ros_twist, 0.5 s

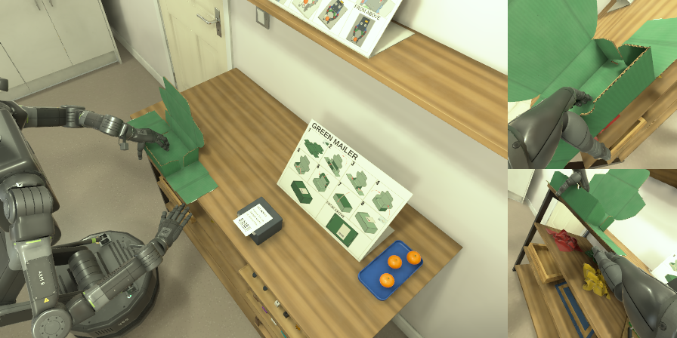R 353 -312 749, 30 23 -93, 74 56 38, 28, tips 55 104 74, 26 141 101, 4 153 102, -18 145 98, -40 123 85. L 460 23 833, 5 0 -100, -98 22 -5, 96, tips 15 12 123, 21 -104 125, 4 -107 125, -12 -106 121, -28 -103 103. Base. Camera 204 -1021 1932, 38 51 -78, 80 -60 0

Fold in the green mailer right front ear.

right_twist: {linear: {x: 0.007, y: 0.001, z: -0.001}, angular: {x: 0.00, y: 0.00, z: 0.00}}
right_gripper: {position: 0.028}
right_thumb: {thumb_x: 0.000, thumb_y: 0.000, thumb_z: 0.000}
right_index: {index_x: 0.000, index_y: 0.000, index_z: 0.000}
right_middle: {middle_x: 0.000, middle_y: 0.000, middle_z: 0.000}
right_ring: {ring_x: 0.000, ring_y: 0.000, ring_z: 0.000}
right_little: {little_x: 0.000, little_y: 0.000, little_z: 0.000}
left_twist: {linear: {x: 0.000, y: 0.000, z: 0.000}, angular: {x: 0.00, y: 0.00, z: 0.00}}
left_gripper: {position: 0.096}
left_thumb: {thumb_x: 0.000, thumb_y: 0.000, thumb_z: 0.000}
left_index: {index_x: 0.000, index_y: 0.000, index_z: 0.000}
left_middle: {middle_x: 0.000, middle_y: 0.000, middle_z: 0.000}
left_ring: {ring_x: 0.000, ring_y: 0.000, ring_z: 0.000}
left_little: {little_x: 0.000, little_y: 0.000, little_z: 0.000}
cmd_vel: {linear: {x: 0.000, y: 0.000}, angular: {z: 0.000}}
